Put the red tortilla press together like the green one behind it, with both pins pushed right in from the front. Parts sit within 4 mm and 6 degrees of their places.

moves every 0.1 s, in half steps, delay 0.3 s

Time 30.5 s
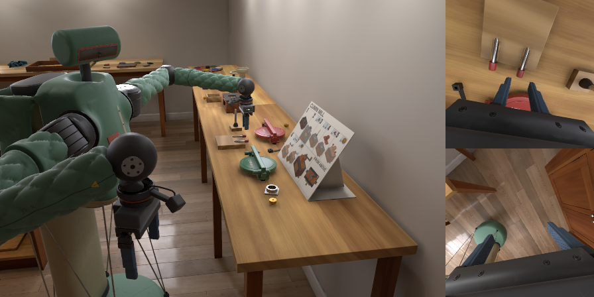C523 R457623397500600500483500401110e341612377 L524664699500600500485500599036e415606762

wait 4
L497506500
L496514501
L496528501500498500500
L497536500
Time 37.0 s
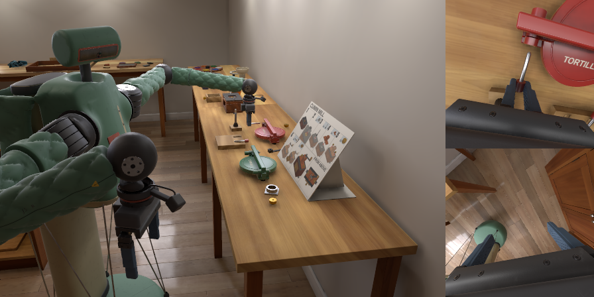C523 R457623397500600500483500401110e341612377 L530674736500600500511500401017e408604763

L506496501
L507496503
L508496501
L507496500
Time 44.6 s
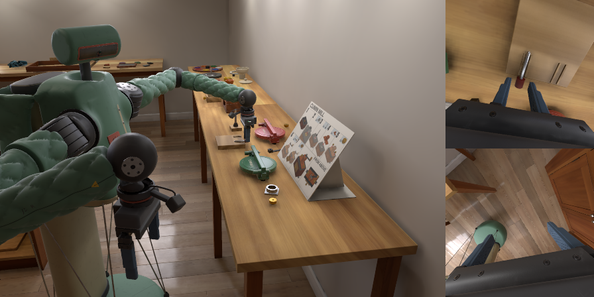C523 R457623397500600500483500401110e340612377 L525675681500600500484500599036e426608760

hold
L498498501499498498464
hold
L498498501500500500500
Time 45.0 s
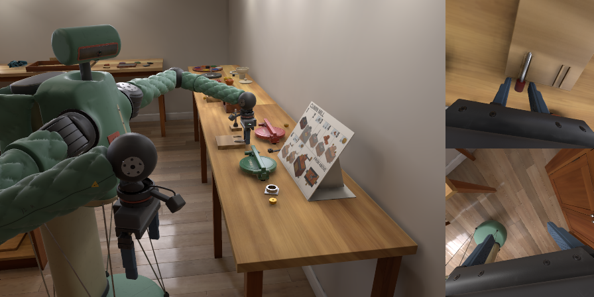C523 R457623397500600500483500401110e340612377 L525677681500600500484500599036e426608759

hold
hold
hold
hold
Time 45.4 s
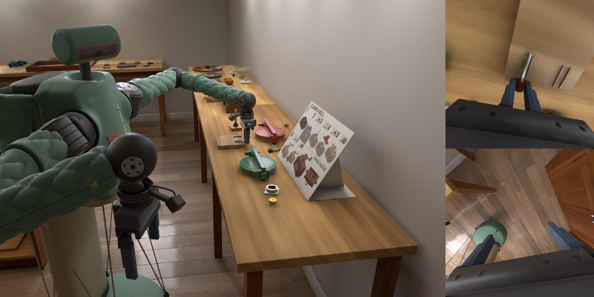C523 R457623397500600500483500401110e340612377 L525677681500600500483500599017e426608760

hold
L498486501
L498470501
L498444501500502500500
L500426500500510500500
L503424500500536500500
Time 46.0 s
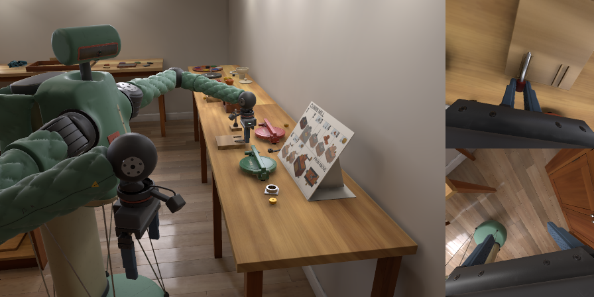C523 R457623397500600500483500401110e340612377 L525675681500600500483500599017e426608760

L507436503500564500500
L511462505500582500500
L514486505500588500500
L514498505500592500500
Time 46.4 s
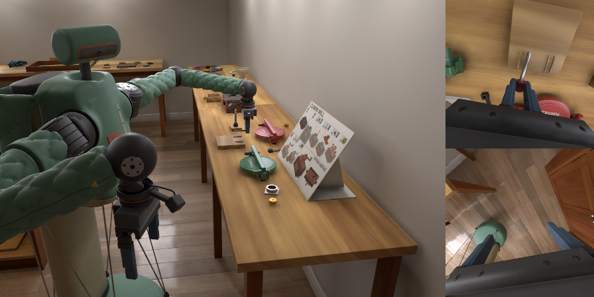C523 R457623397500600500483500401110e340612377 L525661681500600500502500600017e426607760

L512498503500592500500
L512498503500590500500
L512498503500592500500
L511498505500592500500
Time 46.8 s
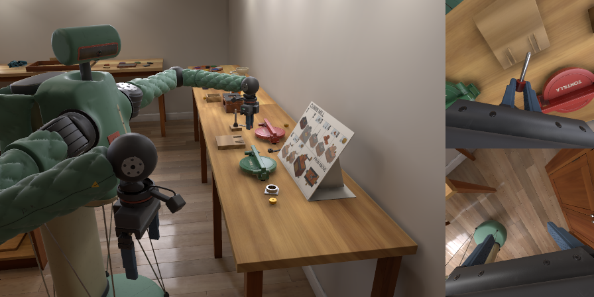C523 R457623397500600500483500401110e340612377 L528659682500600500562500579017e428607759

L511498505502590499500
Re505496496 L512498503502592499500e516498495
L512496503500592500500
L512496503500590500500
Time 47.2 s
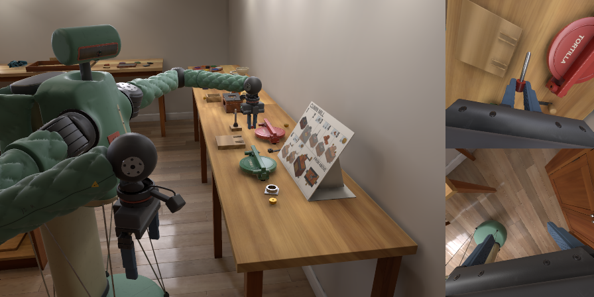C523 R457623397500600500483500401110e340612377 L531659683500600500597500524017e430608758

L511500505500592500500
L512500506500592500500
L511500505500592500500
L512506503499586498500
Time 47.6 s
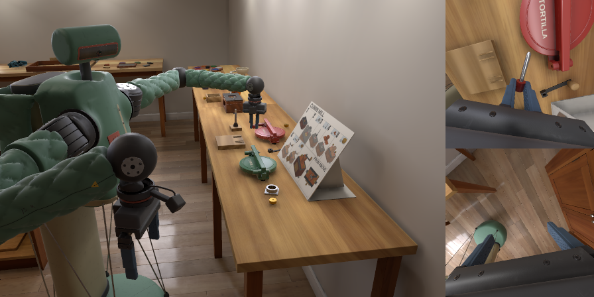C523 R457623397500600500483500401110e340612377 L534659683500600500591500459017e432608758

L511512505499580498500
L508516504500570500500
L507516503500556500500
L504514502500536500500
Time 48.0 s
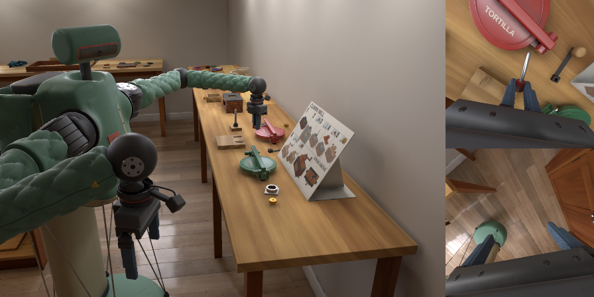C523 R457623397500600500483500401110e340612377 L537660684500600500548500412017e434609757

L501508502500522500500
hold
hold
hold
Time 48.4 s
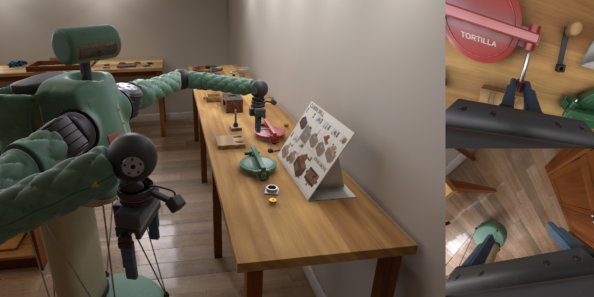C523 R457623397500600500483500401110e340612377 L539664685500600500514500401017e435610757

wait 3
L496504501
L493514500499502498500
L488524501
L487528499
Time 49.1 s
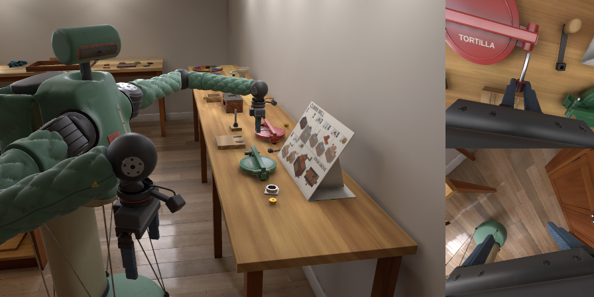C523 R457623397500600500483500401110e340612377 L539664684500600500512500401017e435610757

L490530500
L493526500
L496520501
L500512500
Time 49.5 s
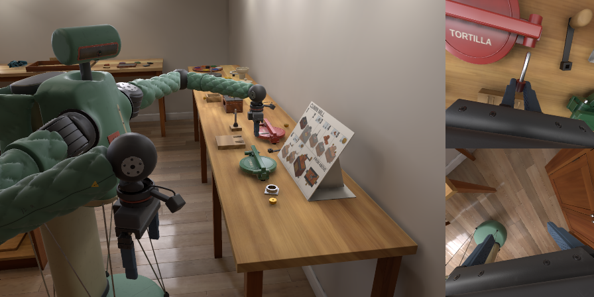C523 R457623397500600500483500401110e340612377 L537669684500600500511500401017e433610757

L503506500
L504502502
L507498503
L507496503
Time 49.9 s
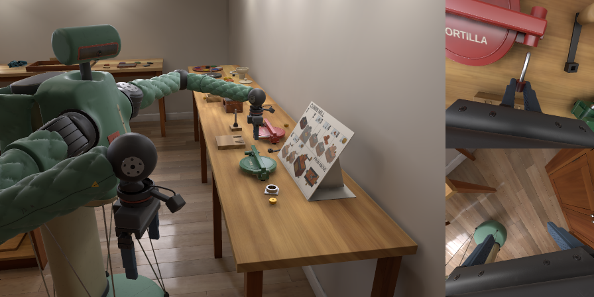C523 R457623397500600500483500401110e340612377 L537674684500600500511500401017e433611757

L508496501
L506498501
L506498501
L506498501
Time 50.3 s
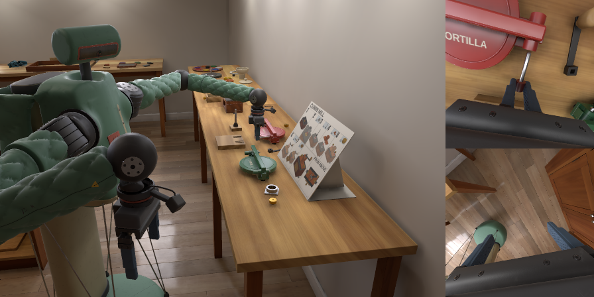C523 R457623397500600500483500401110e340612377 L538674685500600500511500401017e434611757

hold
hold
hold
L507496503
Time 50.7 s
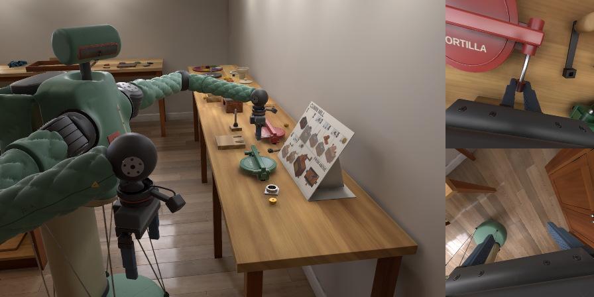C523 R457623397500600500483500401110e340612377 L540674685500600500511500401017e436612756

L515496504e521502492
L524498502e527500490
L530498503e532506487
L532498504
L531498505
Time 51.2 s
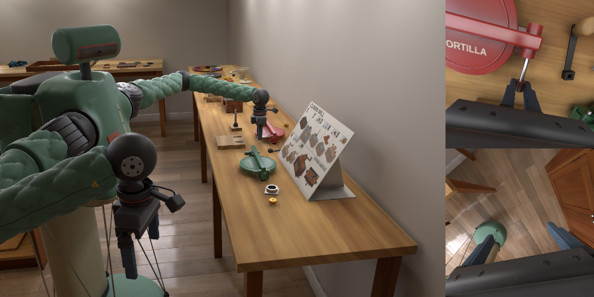C523 R457623397500600500483500401110e340612377 L542674685500600500511500401017e437612756

L527496503
L520496503
L514498502
L511498502
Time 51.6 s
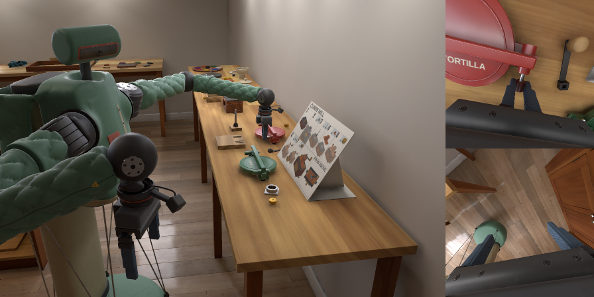C523 R457623397500600500483500401110e340612377 L548674686500600500511500401017e442613754

hold
hold
hold
L501498502502500499510
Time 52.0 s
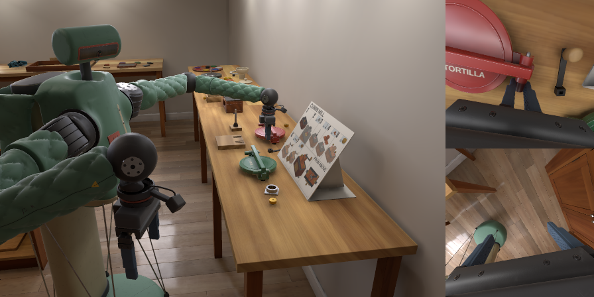C523 R457623397500600500483500401110e340612377 L552674686500600500511500401016e445614753

hold
hold
L498498501
hold
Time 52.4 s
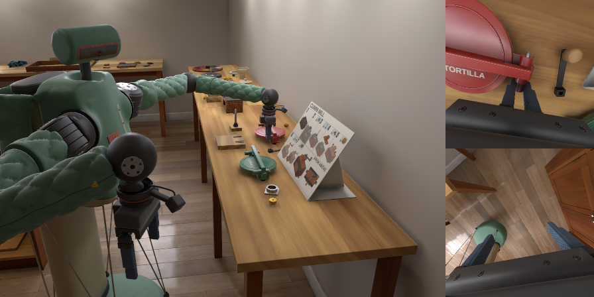C523 R457623397500600500483500401110e340612377 L552674686500600500511500401024e445614752

hold
hold
hold
L498488501
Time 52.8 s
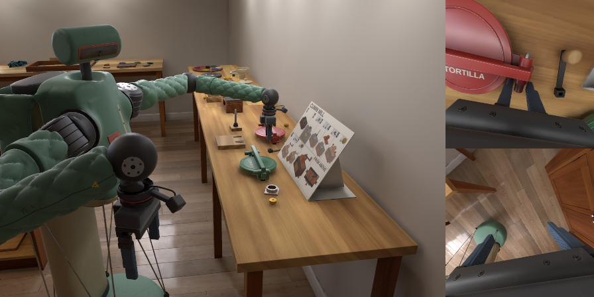C523 R457623397500600500483500401110e340612377 L553674686500600500511500401026e445614752

L498476501
L496454501
L493436500500500500526
L479420498
L463414497498500501536
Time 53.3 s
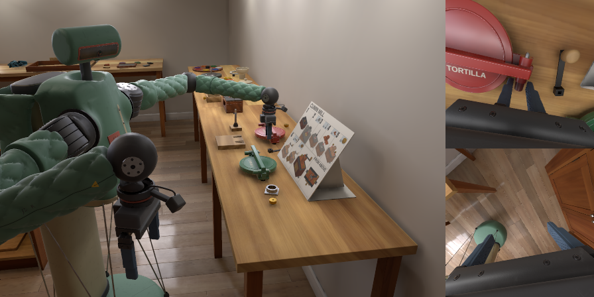C523 R457623397500600500483500401110e340612377 L553672686500600500511500401026e445614752

L452418495
L449432495500500500500
L455446496
L463458497
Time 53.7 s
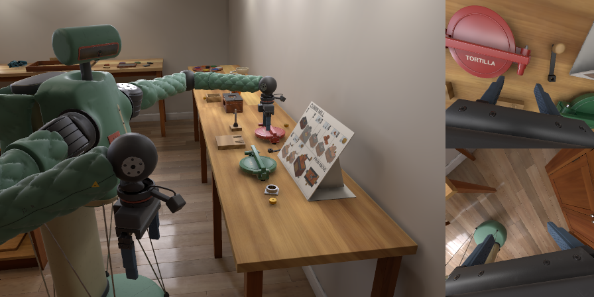C523 R457623397500600500483500401110e340612377 L549657686500600500511500401070e442611754

L474472499
L484482499
L492490499
hold
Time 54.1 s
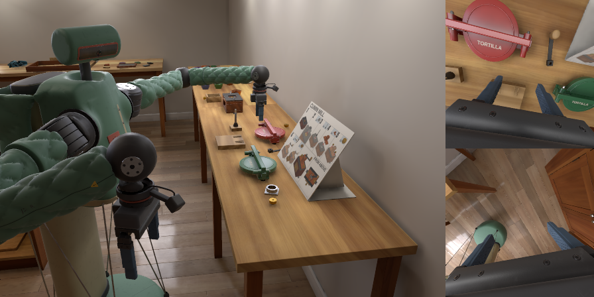C523 R457623397500600500483500401110e340612377 L540645685501600500511500401070e437608756

hold
hold
hold
hold
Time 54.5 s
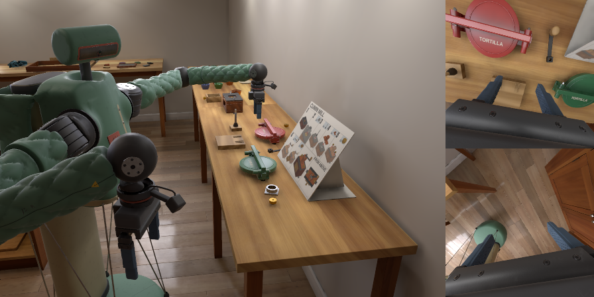C523 R457623397500600500483500401110e340612377 L538643684500600500511500401070e436607756

hold
hold
hold
hold
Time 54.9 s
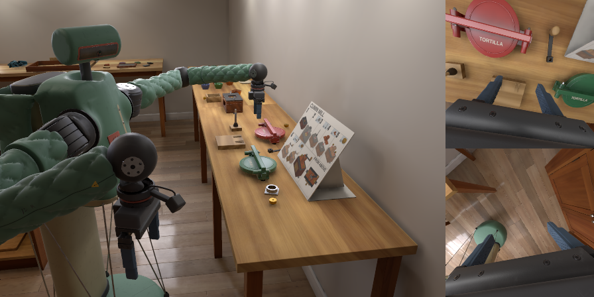C523 R457623397500600500483500401110e340612377 L538643684500600500511500401070e436607756

hold
hold
